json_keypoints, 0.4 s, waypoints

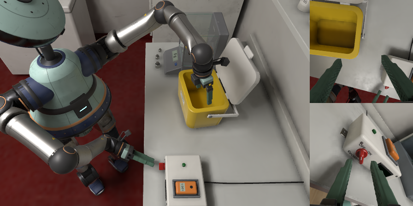R 462 87 54, 85 43 -31, 51 -51 69, 36. L 490 364 327, 9 20 -98, 91 -42 -1, 80. Camera 747 -179 1030, -42 42 -80, 72 70 0
{"right": {"points": [359.8, 35.6, 91.0, 447.2, 101.6, 34.4, 476.0, 73.0, 73.6]}, "left": {"points": [479.5, 339.7, 444.6, 535.2, 342.6, 327.1, 444.5, 384.6, 327.8]}}

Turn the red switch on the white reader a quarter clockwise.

{"right": {"points": [379.0, 44.5, 81.7, 467.8, 109.2, 27.2, 493.6, 83.6, 62.2]}, "left": {"points": [479.5, 339.6, 444.9, 535.2, 342.5, 327.4, 444.5, 384.6, 328.0]}}
